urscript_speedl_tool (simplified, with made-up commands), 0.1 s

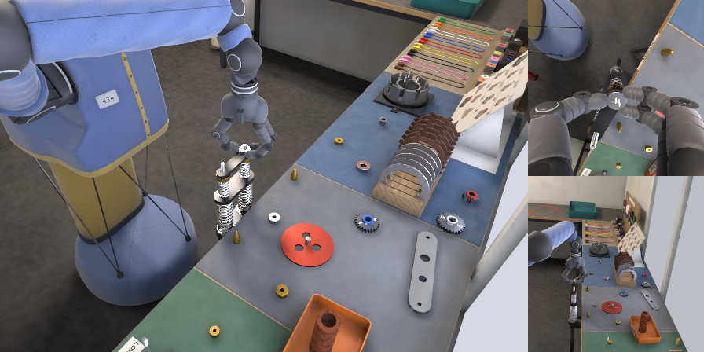R -28 643 782, 0 100 0, 98 0 -20, 19, tips 0 -23 158, 15 19 160, -15 17 160. Base. Camera 782, 2 68 73, 100 -3 0

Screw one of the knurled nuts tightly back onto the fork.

speedl(in_tool([0.000, 0.000, 0.000, 0.00, 0.00, -0.35]), a=5)
rq_move(223)
set_thumb([0.000, -0.020, 0.010])
set_index([0.000, 0.020, 0.010])
set_middle([0.000, 0.020, 0.010])
set_base([0.000, 0.000, 0.00])
